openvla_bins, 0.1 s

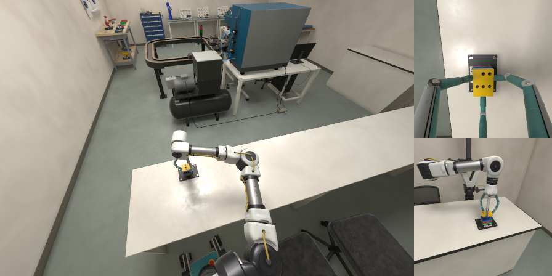R -142 199 950, 1 66 75, -26 73 -64, 55, tips 0 -33 199, 30 17 200, -30 18 199. Camera 945, 0 -65 -76

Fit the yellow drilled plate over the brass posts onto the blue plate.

128 129 129 129 127 128 59 128 128 128 128 128 128 128 128 128
